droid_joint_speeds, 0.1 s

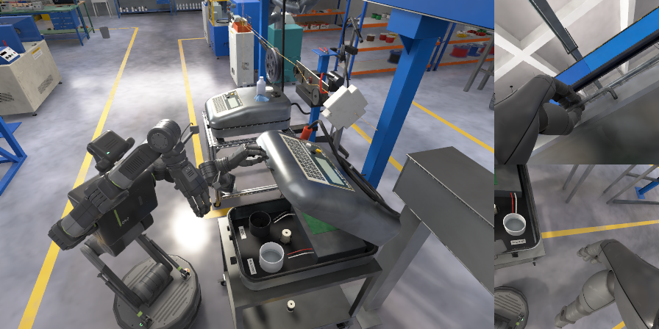R joints 144 -14 -91 11 -76 116 -152, 483 4 1127, -31 0 -95, 95 0 -31, 96, tips 15 -12 123, 21 106 124, 4 106 125, -13 107 122, -28 104 102. L joints 73 31 -31 116 -31 -87 36, 560 325 1094, 76 60 -25, -20 -16 -97, 0, tips 17 -55 118, 23 -61 124, 5 -52 122, -10 -40 62, -21 -40 56. Torso joints 229. Camera 927 -393 1710, -41 66 -62, 85 52 -1

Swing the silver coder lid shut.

[0.03, -0.25, -0.06, -0.52, -0.06, 0.07, -0.29, 0.00, 0.000, 0.000, 0.000, 0.000, 0.000, 0.000, 0.000, 0.000, 0.000, 0.000, 0.000, 0.000, 0.000, 0.000, 0.000, -0.34, 0.02, -0.35, 0.50, -0.38, -0.43, 0.17, 1.00, 0.000, 0.000, 0.000, 0.000, 0.000, 0.000, 0.000, 0.000, 0.000, 0.000, 0.000, -0.015, 0.001, -0.002, -0.009, -0.008]
